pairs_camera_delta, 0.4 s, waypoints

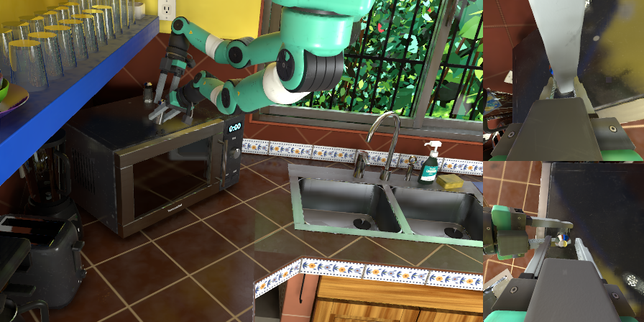R -254 -193 1455, -27 96 4, -76 -24 61, 48. L -273 -141 1460, -70 35 62, 70 17 69, 33. Base. Camera 908, 9 -88 -46

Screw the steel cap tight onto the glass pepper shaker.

R: position x=+8 y=-33 z=-3 rotation rx=-1.6 ry=-0.3 rz=+0.7 | L: position x=+0 y=-1 z=+2 rotation rx=+1.6 ry=+0.5 rz=-0.7 grip=-33 | base forward=+0 left=+0 turn_left=+0.0
